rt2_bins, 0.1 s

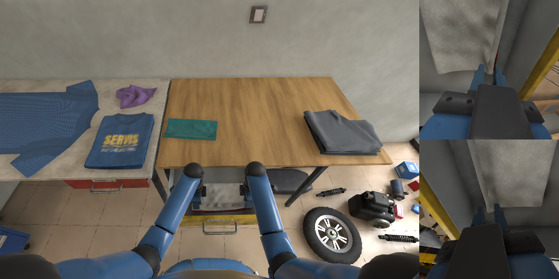R 411 -174 726, -18 0 -98, 98 1 -18, 24. L 406 59 726, -18 0 -98, -98 -1 18, 24. Base. Head 0 52. Camera 106 0 1576, 62 0 -79, 0 -100 0

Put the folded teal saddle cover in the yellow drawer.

0 130 128 134 128 124 128 189 129 128 134 128 123 128 191 128 128 128 128 128
